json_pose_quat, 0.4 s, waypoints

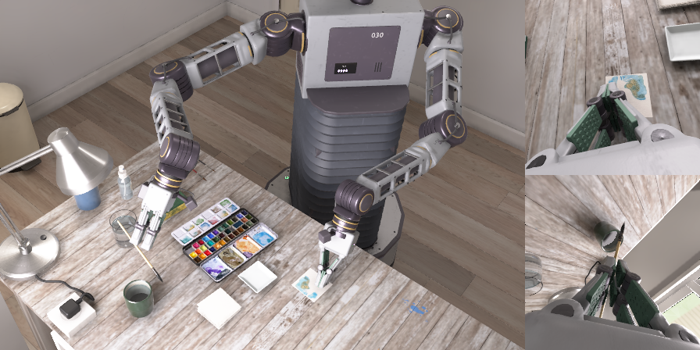R 697 -631 188, 44 -43 -79, 81 -20 56, 4. L 728 -191 28, 48 -35 -81, -58 -81 1, 0. Camera 1625 -439 1290, -71 7 -70, 8 100 1
{"right": {"position": [0.697, -0.631, 0.188], "rotation": [0.319, 0.773, 0.546, 0.058], "gripper": 0.004}, "left": {"position": [0.728, -0.191, 0.028], "rotation": [0.098, 0.905, -0.290, 0.295], "gripper": 0.000}}

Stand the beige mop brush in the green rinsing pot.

{"right": {"position": [0.722, -0.666, 0.194], "rotation": [0.334, 0.720, 0.608, -0.037], "gripper": 0.000}, "left": {"position": [0.727, -0.191, 0.026], "rotation": [0.094, 0.905, -0.290, 0.297]}}
